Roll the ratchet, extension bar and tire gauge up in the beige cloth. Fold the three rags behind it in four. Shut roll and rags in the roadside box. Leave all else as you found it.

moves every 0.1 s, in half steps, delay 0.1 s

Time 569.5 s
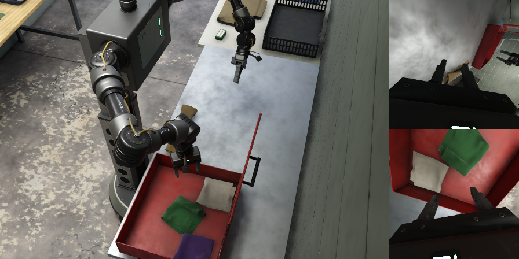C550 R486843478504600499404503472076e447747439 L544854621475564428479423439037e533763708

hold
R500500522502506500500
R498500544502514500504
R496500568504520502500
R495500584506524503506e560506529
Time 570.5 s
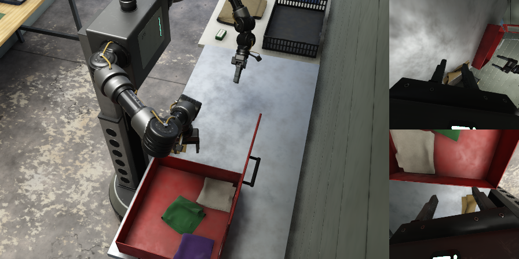C550 R484843508502600503400502501086e468749450 L544854621475564428479423439037e533763708

R488502589502518502500
R488508587502514504500
R486514587502512504500e575510587
R486518585500510502500e574510599
R487520583500510502504e561520600
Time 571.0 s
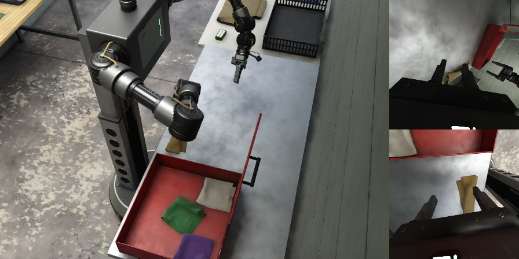C550 R481845531500600505401500515086e488754470 L544854621475564428479424439037e533763708

R485526583500510502500e552532595
R485528581500508502505
R483530579500510502500e538526598
R485534579500512502500e533516599
R486542573500510502500e520526596
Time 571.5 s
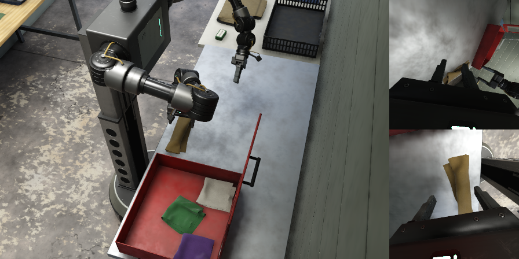C550 R477853553499600504403498524092e501761496 L544854621475564428479424439037e533763708

R486548569498506500500e510542589
R487552559496504500500e501552580
R490552549496502498500
R493544530496502498500
R497534514496500498500
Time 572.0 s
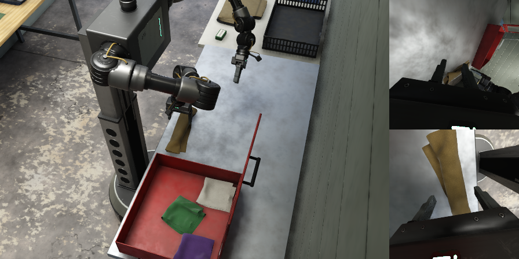C550 R474866569499600501404499529092e504771519 L544854621475564428479423439037e533763708

R500520504498500498500
hold
hold
hold
R500508500
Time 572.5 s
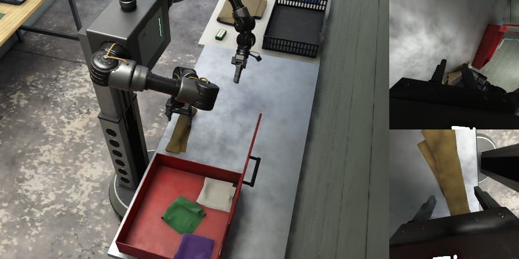C550 R474869570500600500404500529092e503775522 L544854621475564428479423439037e533763708

R500518500
R500528498
R502534498
R502538498e483538484
R502536498500498500500e478546480
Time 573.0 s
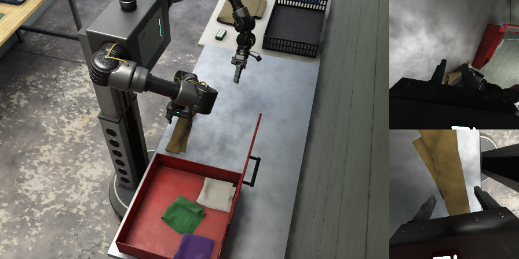C550 R475876570500600500404500529092e502780521 L544854621475564428479423439037e533763708

R500534498e479540484
R500532500
R500524500
R500516500
R500508500
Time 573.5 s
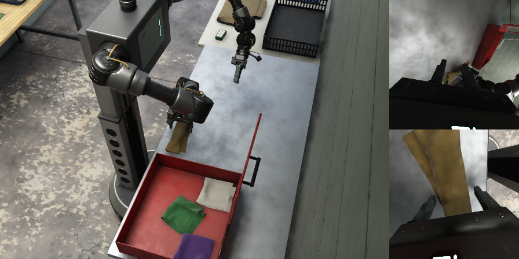C550 R475884569500600500404500528092e497788518 L544854621475564428479423439037e533763708

hold
hold
R500500500500500500495
hold
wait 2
R500500500500500500495
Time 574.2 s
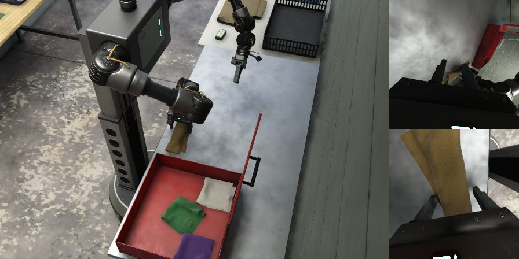C550 R475884570500600500404500528087e497789518 L544854621475564428479423439037e533763708

hold
R500500500500500500495
hold
R500500500500500500495
hold
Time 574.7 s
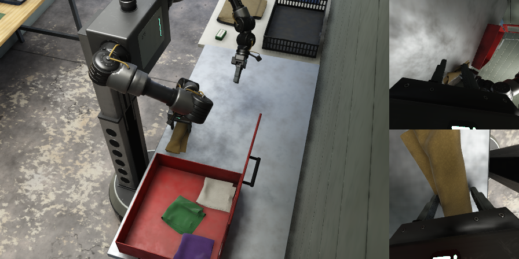C550 R475884570500600500404500528077e497789518 L544854621475564428479423439037e533763708

R498500498500500500495
hold
R500500500500500500495
hold
R500500500500500500495
